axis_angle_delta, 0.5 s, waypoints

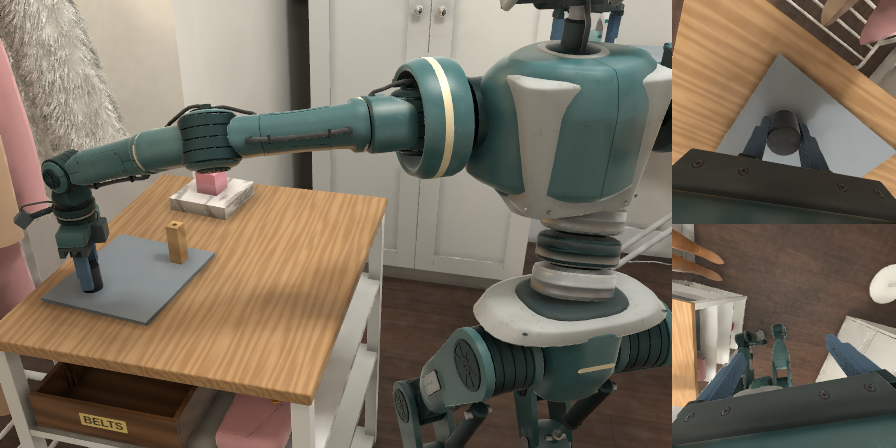R 347 -230 352, 0 0 -100, 0 -100 0, 110. L 233 770 32, 0 0 -100, 99 -16 0, 37. Base. Camera -842 573 700, 85 -21 -49, -24 -97 0

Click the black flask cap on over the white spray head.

left position: 2.5 -1.9 4.9; rotation: 0.05 0.90 -0.43 0.1; gripper: 2.7
base: 0.0 0.0 0.0
